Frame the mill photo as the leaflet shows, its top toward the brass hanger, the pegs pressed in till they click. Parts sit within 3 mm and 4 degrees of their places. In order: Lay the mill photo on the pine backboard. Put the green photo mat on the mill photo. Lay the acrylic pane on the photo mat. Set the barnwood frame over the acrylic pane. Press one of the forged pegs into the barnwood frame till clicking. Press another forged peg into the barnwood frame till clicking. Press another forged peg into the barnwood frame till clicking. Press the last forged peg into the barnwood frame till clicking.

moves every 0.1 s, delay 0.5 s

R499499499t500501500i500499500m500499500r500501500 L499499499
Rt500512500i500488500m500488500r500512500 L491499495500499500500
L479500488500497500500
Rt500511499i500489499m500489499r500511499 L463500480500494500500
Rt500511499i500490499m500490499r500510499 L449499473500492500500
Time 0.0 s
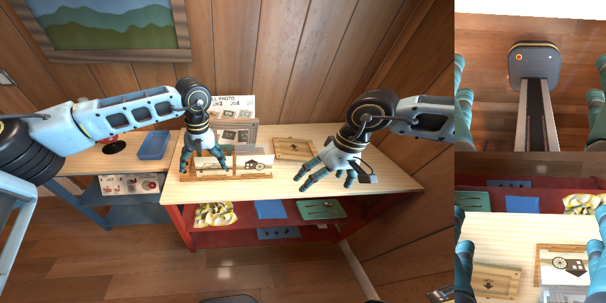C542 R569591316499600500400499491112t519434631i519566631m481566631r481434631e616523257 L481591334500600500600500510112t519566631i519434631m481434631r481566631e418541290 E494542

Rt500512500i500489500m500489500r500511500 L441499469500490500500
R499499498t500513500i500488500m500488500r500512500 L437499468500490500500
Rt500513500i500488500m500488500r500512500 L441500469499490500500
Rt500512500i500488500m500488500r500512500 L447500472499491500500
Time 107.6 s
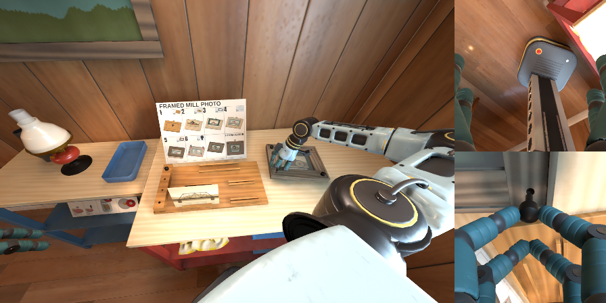C546 R555635356475597503492501400014t518484630i519514630m481505631r481493630e609555295 L394589257500600500557500582112t519566631i519434631m481434631r481566631e384546182 E464546

hold
Rt500509497i500486494m500485492r500514493
R500501499t500515494i500478489m500477486r500522487
R500504499t500516493i500476487m500476484r500524485
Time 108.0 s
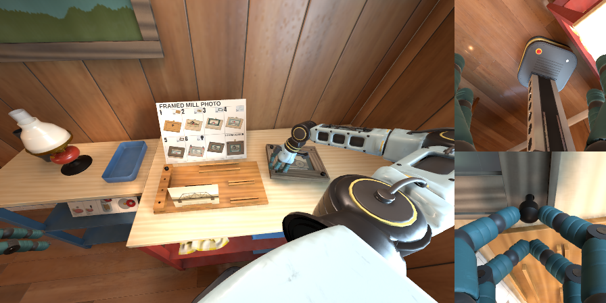C546 R554639356475597503492501400014t518484630i519514630m481505631r481493630e608555296 L394589257500600500557500582112t519566631i519434631m481434631r481566631e384546182 E464546

R500508499i500476488
R500511499t500519492i500471484m500472480r500528481
R500513499t501522489i500467479m500468475r500533476
R500513500t501525487i500463475m500464470r500536472
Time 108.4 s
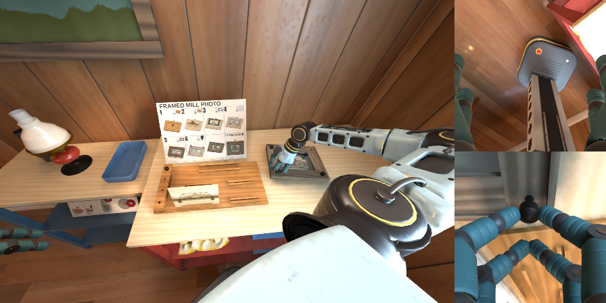C546 R554639356475597504492501400013t518484630i519514630m481504631r481493630e608555296 L394589257500600500557500582112t519566631i519434631m481434631r481566631e384546182 E464546

R500514499t500528484i500460469m500461464r500539466
R499516499t500530482i500457465m500458459r500542461
R499516500t500532480i500456462m500457456r500543458
R499514499i500457464
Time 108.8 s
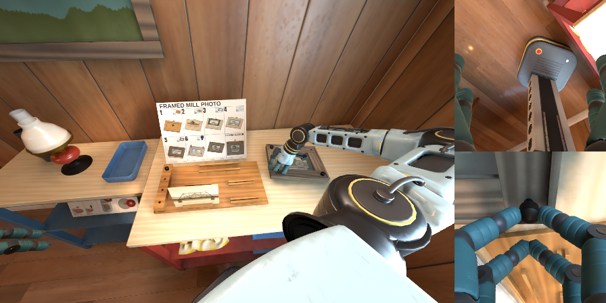C546 R554641356475597504492502400012t518485630i519513630m481503630r481494630e608555297 L394589257500600500557500582112t519566631i519434631m481434631r481566631e384546183 E464546

hold
hold
hold
R500507500t500518492i500475486m500474482r500526483
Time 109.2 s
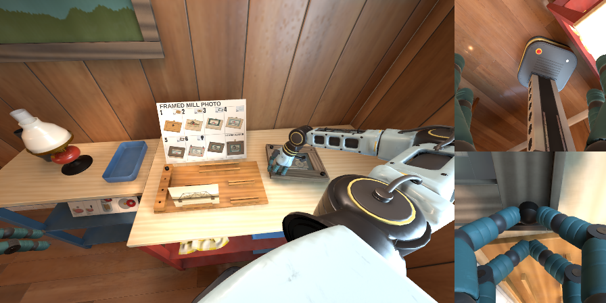C546 R554644357476597504492502400011t519485629i519512629m481503630r481494630e607555300 L394589257500600500557500582112t519566631i519434631m481434631r481566631e384547183 E464546

R500500500t500499500i500499500m500501500r500501500
R500491500t500498500i500502500m500502500r500498500
R498482500t500498500i500502500m500502500r500498500
R488473500500502502500e502500494
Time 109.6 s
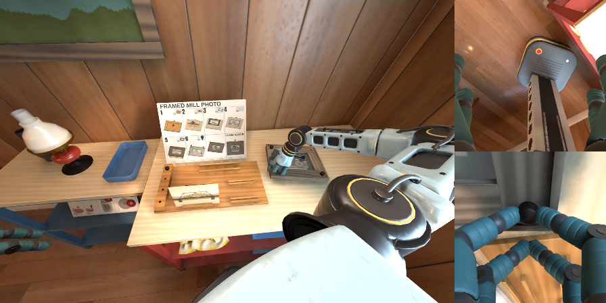C546 R554644357477597504492503400011t519485629i519511628m481503630r481494630e607555301 L394589258500600500557500582112t519566631i519434631m481434631r481566631e384547184 E464546

R476470499500504502500t500501500m500502500r500497500e500502499
R458478499501506502500t500502501i500501501m500511500r500492500
R444488501501508503500t500501501i500503502r500492500
R435495502501510503500t500500501i500503502
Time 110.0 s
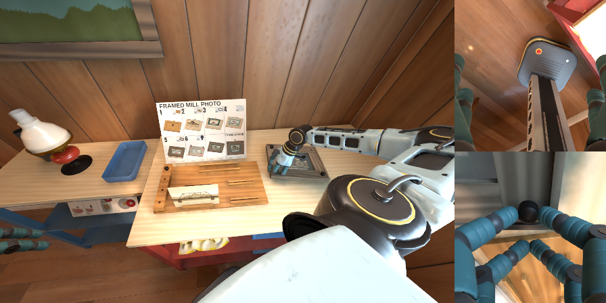C546 R554642356476597503492501400016t519482629i519514629m481506631r481492631e607555298 L394589257500600500557500582112t519566631i519434631m481434631r481566631e384546182 E464546

R431497502501511503500m500504500
R430497501501511504500i500502501r500498501
R430497500501511504500
R430497500501511504500t500499500
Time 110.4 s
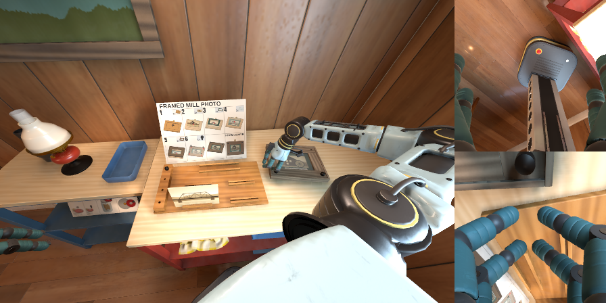C546 R544634356475597505487502401015t519483630i519514629m481512631r481487631e607556299 L394589257500600500557500582112t519566631i519434631m481434631r481566631e384546183 E464546

R430497501501511504500
R430497501501511503500e451502537
R431497501502511503500e446501534 Le499504501
R431497501502511503500e442502530
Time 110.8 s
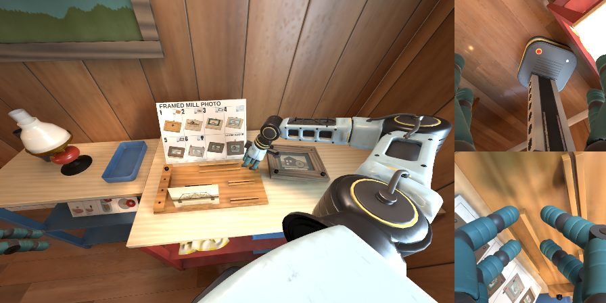C546 R521633357472596509474502403018t519483631i519517631m481518631r481483631e599557311 L394589257500600500557500582112t519566631i519434631m481434631r481566631e384546182 E464546

R431497501502511504500e441502525
R431497501501512504500
R431497502501512504500
R431497502502511503500
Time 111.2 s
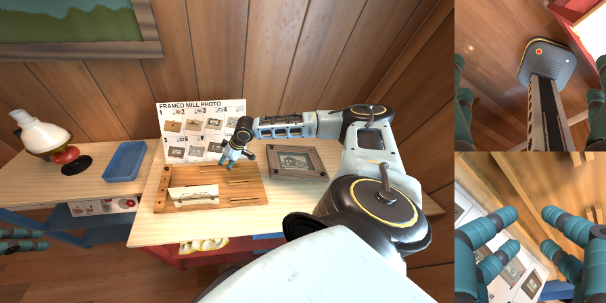C546 R496632358471595514462502408020t519482631i519518631m481518631r481482631e584558325 L394589257500600500557500582112t519566631i519434631m481434631r481566631e384546182 E464546

R431497502502511503500
R431497501502511503500
R431497502502511504500
R437498501501510504500
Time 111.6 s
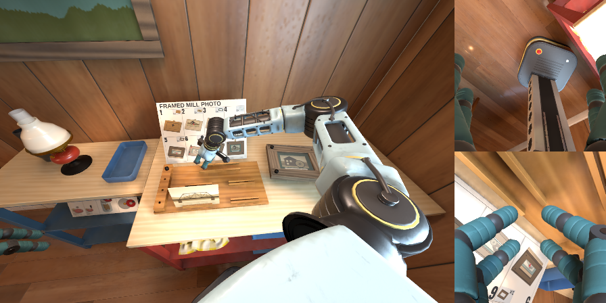C546 R472631359470593519449502414020t519482631i519518631m481518631r481482631e565559334 L395589257500600500557500582112t519566631i519434631m481434631r481566631e384547182 E464546

R444500501501509503500e442506483
R459504501501507502500e453504484
R473508501502505502500e468507486
R488507502e483506492
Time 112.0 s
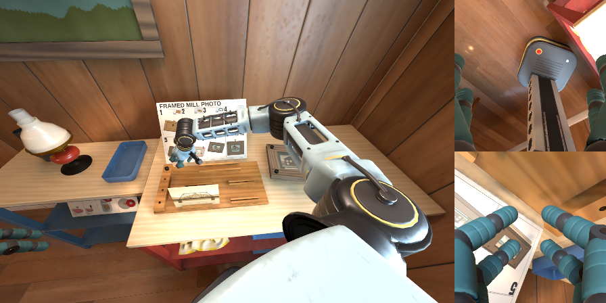C546 R448630359470592525438501421020t519482631i519518631m481518631r481482631e542561336 L395589257500600500557500582112t519566631i519434631m481434631r481566631e385547182 E464546

hold
hold
R502500500
R501500500500500500500
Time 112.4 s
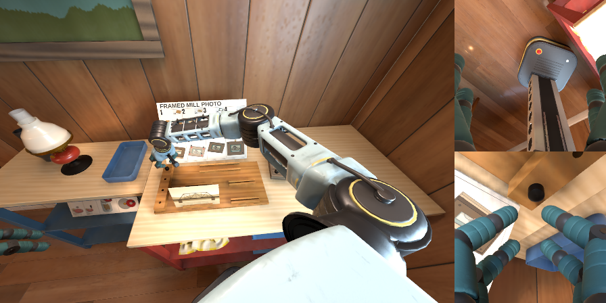C546 R430631360470591528431500428020t519482631i519518631m481518631r481482631e522563332 L395589257500600500557500582112t519566631i519434631m481434631r481566631e385547182 E464546

hold
hold
hold
R503505500t500501500i500497499m500497499r500505499
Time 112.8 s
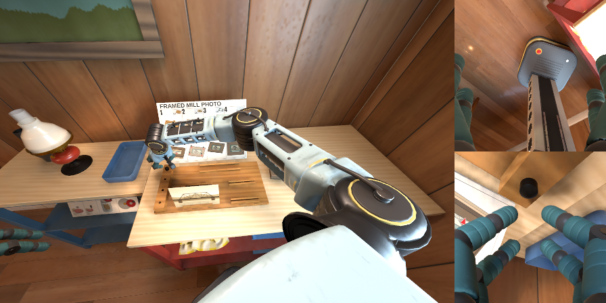C546 R427633360470591530430500429020t519482631i519518631m481518631r481482631e517564330 L395589257500600500558500582112t519566631i519434631m481434631r481566631e385548182 E464546

R503512500t500507498i500488496m500488496r500514495
R503516500t500502500i500495499m500495499r500506498
R503515500t500508497i500487495m500487495r500512495
R502513499t500498501i500506502m500506502r500493502
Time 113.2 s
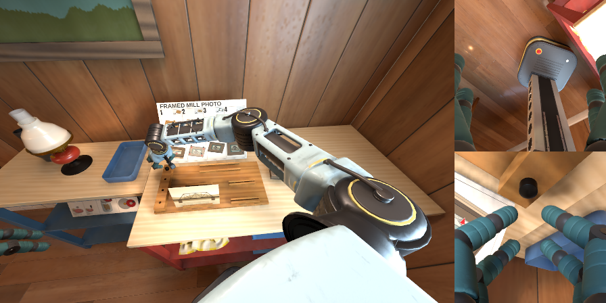C546 R427633360470591530430500429020t519482631i519518631m481518631r481482631e517565330 L395589257500600500557500582112t519566631i519434631m481434631r481566631e385548182 E464546

R502511499
R502508500i500509503m500508503
Rt500497501i500507502
Rt500499501i500504502
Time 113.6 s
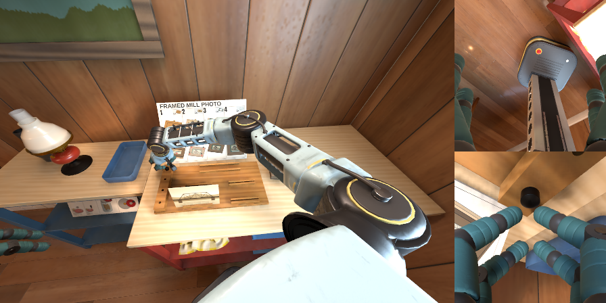C546 R428637361470591530430500429009t519486630i519511629m481511629r481491629e517566329 L395589257500600500557500582112t519566631i519434631m481434631r481566631e385548182 E464546

hold
hold
hold
Ri500501500m500495500r500504500
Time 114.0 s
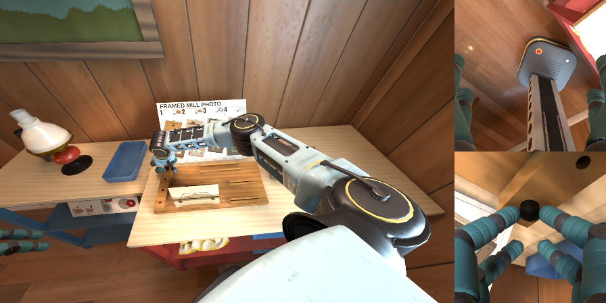C546 R428640361470591530430500429016t519484631i519516631m481515631r481485630e516568329 L395589257500600500557500582112t519566631i519434631m481434631r481566631e385548182 E464546

hold
Rm500495500r500504500
Rm500495500r500504500
Rm500495500r500504500
Rm500495500r500504500
Rm500495500r500504500
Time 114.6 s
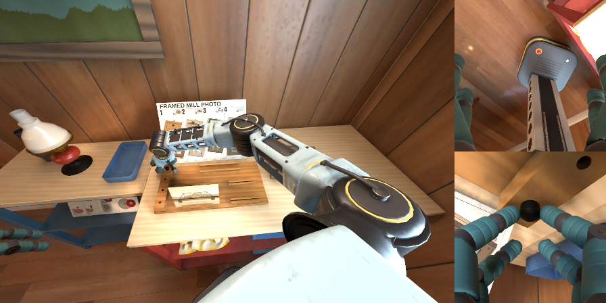C546 R428640361470591530430500429016t519484631i519516631m481515631r481484631e516568329 L394589257500600500557500582112t519566631i519434631m481434631r481566631e385548182 E464546

Rm500497500r500504500
Rr500504500
Rt500505498i500493498m500493496r500506497
Rt500510496i500486495m500486492r500513493
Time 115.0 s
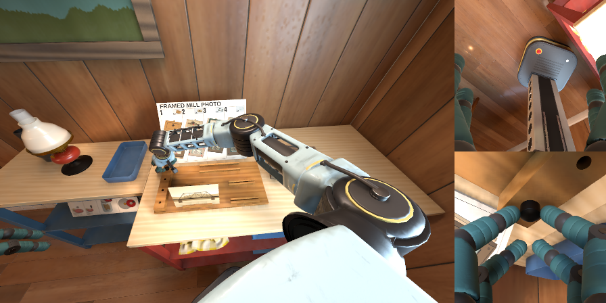C546 R428640361470591530430500429017t519484631i519517631m481509631r481490631e516568329 L395589257500600500557500582112t519566631i519434631m481434631r481566631e385548182 E464546

Rt500513495i500481492m500481489r500518490
R501499500
R502493500
R502483500
R502471500t500507498i500488496m500488494r500511494
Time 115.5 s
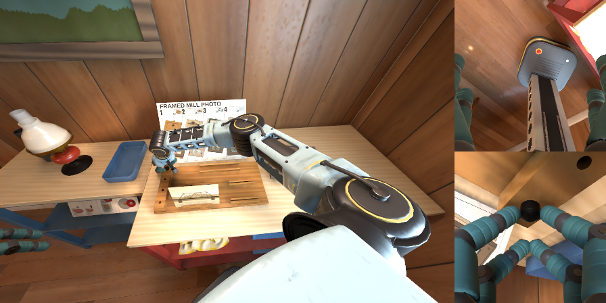C546 R428640361470591530430500429015t519485630i519516631m481505631r481493631e516568329 L395589257500600500557500582112t519566631i519434631m481434631r481566631e385548182 E464546

R510468501500503500500t500503499i500493498m500492497r500507497
R523474503500506500500
R538483506500510500500t500505498i500490496m500490495r500509495e533486513
R552492509500513500500t500507498i500488496m500488494r500511495e543489514
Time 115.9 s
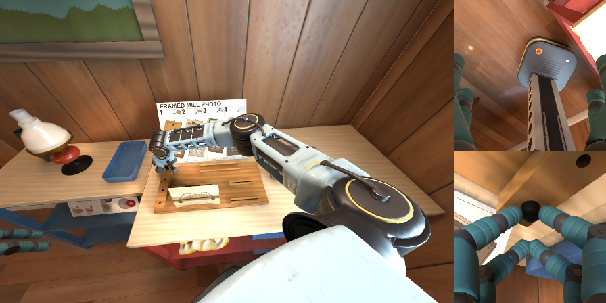C546 R428639360470591530430500429012t519486630i519515630m481504630r481494630e517568329 L395589257500600500557500582112t519566631i519434631m481434631r481566631e385548182 E464546

R562497511500516500500t500508497i500486495m500486493r500513494e548491513
R567500511500517500500t500510497i500485494m500485492r500515493e551494510
R568501511500518500500t500511496i500483493m500483491r500517492e552496506
R568501511499518500500t500511495i500482492m500482490r500517491e549496503
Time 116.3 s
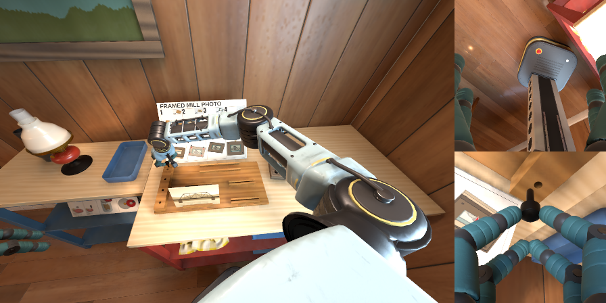C546 R432630361471591531427500432014t519485630i519515631m481505631r481493631e521564332 L395589257500600500557500582112t519566631i519434631m481434631r481566631e385548182 E464546

R568501511499518499500
R568501511499518499500
R567500511500518499500
R568501511500518499500
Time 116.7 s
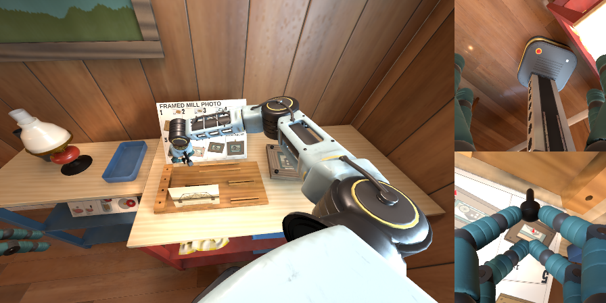C546 R452629365477590536416500446013t519486631i519515630m481504631r481493630e537560336 L395589257500600500557500582112t519566631i519434631m481434631r481566631e385548182 E464546

R568501511500518499500
R568501511499518500500e545496484
R567501511500518500500
R567501511500518500500
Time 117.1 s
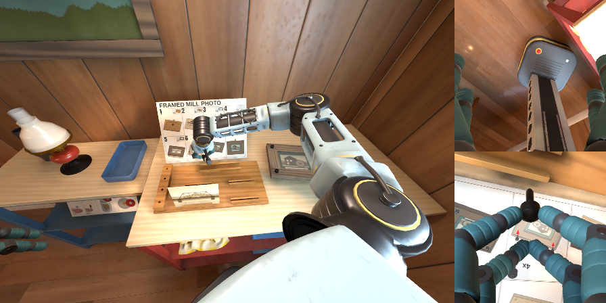C546 R475628369485590540406500465012t519486630i519515630m481504631r481493631e555558336 L395588257500600500557500582112t519566631i519434631m481434631r481566631e385547182 E464546

R567501511500518499500t500507498i500488495m500488494r500512494
R567500511500518499500t500505499i500490496m500490495r500510495
R566500511500518499500t500507498i500488495m500488494r500512494
R566500511500518499500t500509497i500486494m500486492r500514493
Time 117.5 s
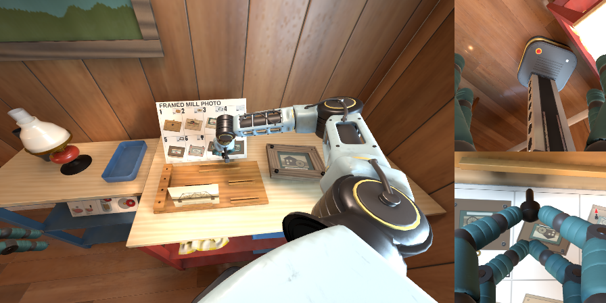C546 R498629373493591542401499486012t519486630i519515630m481504631r481493631e571558332 L394589257500600500557500582112t519566631i519434631m481434631r481566631e384548182 E464546

R566499511500517499500t500505498i500492497m500492496r500508496
R566499511500517500500i500493497m500493496
R566500511500517500500
R566500511500518499500
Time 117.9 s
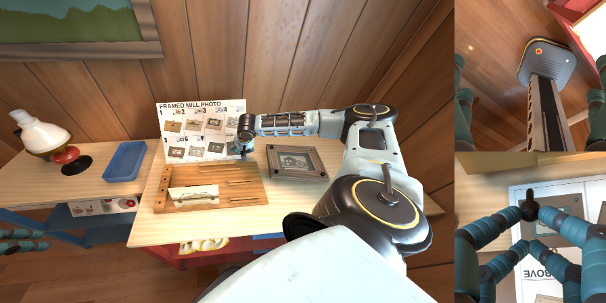C546 R521630377502591542400499507013t519485631i519515630m481504631r481493631e585558324 L394589257500600500557500582112t519566631i519434631m481434631r481566631e384548182 E464546

R566500511500518499500t500504499r500507497
R566499511500518499500t500505498i500490496m500490495r500509496
R566499511500518500500t500507498i500488496m500488495r500511495e510500485
R566499510500518500500t500506498i500490497m500490496r500509496e508501488
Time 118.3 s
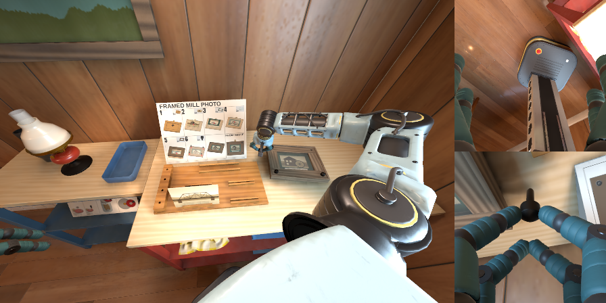C546 R544630382511591541404499527014t519485630i519515630m481505631r481493630e595557316 L394589257500600500557500582112t519566631i519434631m481434631r481566631e384548182 E464546

R566500510501517499500t500504499i500493498m500492497r500507497e505502491
R566499511501517499500t500506498i500491497m500490495r500509496e503501494
R565499511501517499500t500507498i500488496m500488494r500511495e500502499
R566499511500518499500t500509497i500486495m500486493r500513494
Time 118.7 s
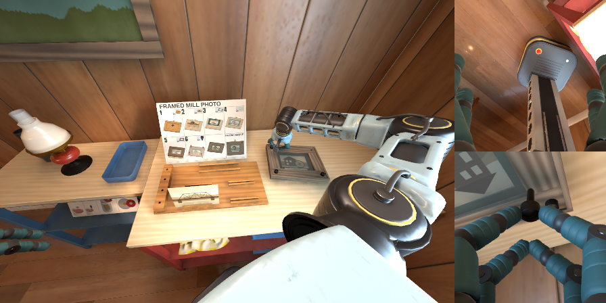C546 R567630386519591537412500547013t519485630i519515630m481505630r481493630e601556309 L394589257500600500557500582112t519566631i519434631m481434631r481566631e384548182 E464546

R563500510500517499500t500510496i500485493m500485491r500515492
R557501509501515500500t500511495i500483492m500483490r500517491
R545503507501512500500i500482492
R532507505501509499500
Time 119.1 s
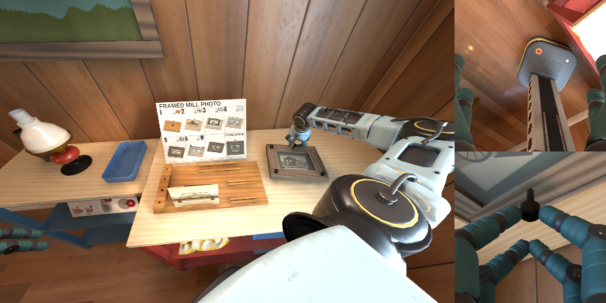C546 R590630390527591532423500564013t519485631i519515631m481505631r481493630e604556305 L394589257500600500557500582112t519566631i519434631m481434631r481566631e384548182 E464546

R518508503m500483490
R508505501
Rt500509497i500485494m500486493r500515493
Rt500505499i500491497m500491496r500509496
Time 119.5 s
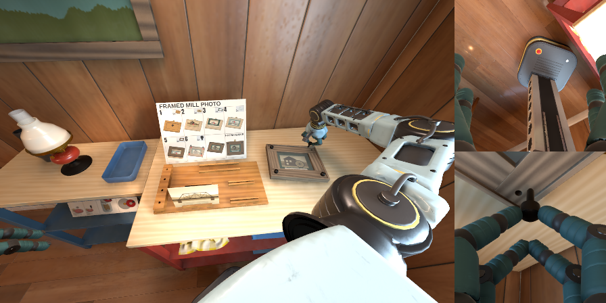C546 R611631394532591526437500578012t519486630i519514630m481504630r481493630e603556306 L394589257500600500557500582112t519566631i519434631m481434631r481566631e384548182 E464546

Rt500504499i500493497m500493497r500507497
hold
hold
hold
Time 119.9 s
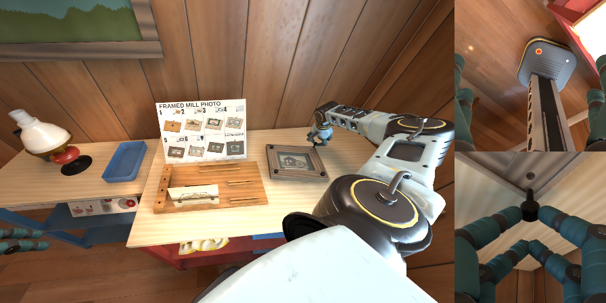C546 R618633395534591525442500582012t519486630i519514630m481504630r481493630e601557309 L394589257500600500557500582112t519566631i519434631m481434631r481566631e384547182 E464546

R498499498
R497499497
hold
hold
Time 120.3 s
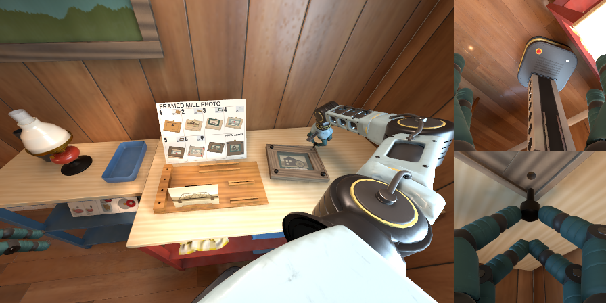C546 R618633395535590525442500582013t519485631i519515630m481504631r481493631e601557309 L394589257500600500557500582112t519566631i519434631m481434631r481566631e384548182 E464546

hold
R498502499499500499500
R497505498498500498500
R496508498497500498500
